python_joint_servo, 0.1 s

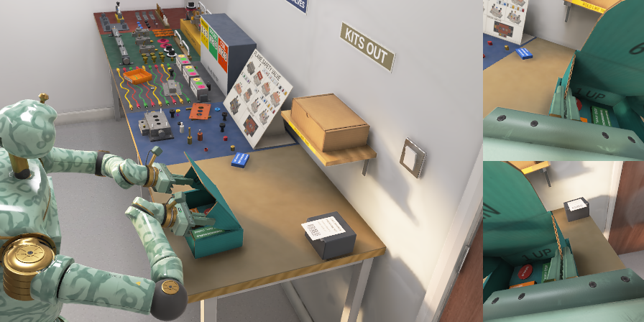R joints 91 32 -84 126 53 -120 129, 588 -99 977, 93 -3 -37, -5 -100 -3, 2. L joints 69 28 -61 127 42 -121 108, 589 109 976, 93 3 -37, 4 -100 3, 2. Torso joints 212. Base. Camera 217 -1104 1907, 35 75 -56, 92 -39 4
right.servo_j([1.595, 0.552, -1.464, 2.197, 0.926, -2.089, 2.252])
right.gripper.move(0.002)
left.servo_j([1.208, 0.482, -1.058, 2.211, 0.735, -2.113, 1.892])
left.gripper.move(0.002)
torso.move(0.212)
base.move(0.000, 0.000, 0.000)

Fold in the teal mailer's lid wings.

right.servo_j([1.524, 0.562, -1.568, 2.221, 0.655, -2.077, 2.304])
right.gripper.move(0.000)
left.servo_j([1.162, 0.541, -1.199, 2.233, 0.430, -1.971, 1.921])
left.gripper.move(0.000)
